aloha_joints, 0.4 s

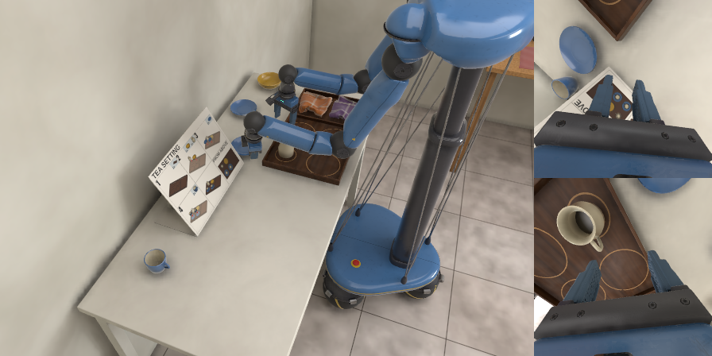R joints -27 21 86 -2 -105 136, 518 1 140, 5 -1 -100, 94 -33 5, 73. L joints 14 16 93 20 -101 23, 555 253 150, 18 -30 -93, -48 80 -36, 32. Torso joints 767. Base. Camera 5 1406 1306, 28 -64 -72, -93 -38 -2
[0.239, 0.274, 1.625, 0.354, -1.771, 0.396, 0.34, -0.472, 0.367, 1.502, -0.029, -1.829, 2.375, 0.77, 0.767, 0.000, 0.000, 0.000]

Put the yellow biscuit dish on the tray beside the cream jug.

[0.215, 0.222, 1.693, 0.577, -1.580, 0.563, 0.27, -0.289, 0.365, 1.557, -0.065, -1.833, 2.221, 0.68, 0.767, 0.000, 0.000, 0.000]
